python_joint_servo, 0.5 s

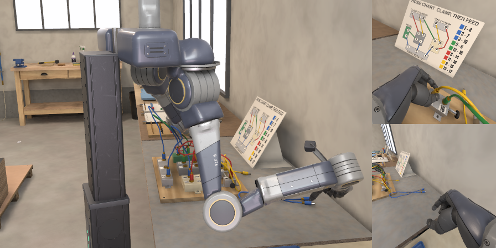R joints 72 27 -50 88 75 -89 -28, 445 -244 1041, -14 57 -81, 90 42 14, 14, tips 15 27 124, 15 67 125, 6 44 74, -10 41 66, -22 39 60. L joints 45 46 51 38 20 -82 -37, 480 536 941, 33 -69 -65, -86 -51 10, 3, tips 12 -33 125, 17 -57 126, 7 -46 63, -10 -43 55, -22 -42 50. Torso joints 743. Base. Camera -273 -1136 1524, 33 91 -25, 94 -34 -1
right.servo_j([1.252, 0.469, -0.873, 1.535, 1.311, -1.549, -0.480])
right.gripper.move(0.014)
right.move_thumb(0.015, 0.027, 0.124)
right.move_index(0.015, 0.067, 0.125)
right.move_middle(0.006, 0.044, 0.074)
right.move_ring(-0.010, 0.041, 0.066)
right.move_little(-0.022, 0.039, 0.060)
left.servo_j([0.778, 0.796, 0.888, 0.655, 0.355, -1.427, -0.639])
left.gripper.move(0.003)
left.move_thumb(0.012, -0.033, 0.125)
left.move_index(0.017, -0.057, 0.126)
left.move_middle(0.007, -0.046, 0.063)
left.move_ring(-0.010, -0.043, 0.055)
left.move_little(-0.022, -0.042, 0.050)
torso.move(0.743)
base.move(0.000, 0.000, 0.000)

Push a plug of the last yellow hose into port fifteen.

right.servo_j([1.248, 0.472, -0.873, 1.534, 1.311, -1.547, -0.479])
right.move_index(0.016, 0.067, 0.125)
right.move_middle(0.006, 0.043, 0.074)
right.move_little(-0.021, 0.038, 0.059)
left.servo_j([0.802, 0.812, 0.880, 0.592, 0.346, -1.400, -0.660])
left.gripper.move(0.000)
left.move_thumb(0.017, -0.055, 0.117)
left.move_index(0.020, -0.037, 0.117)
left.move_ring(-0.010, -0.043, 0.056)
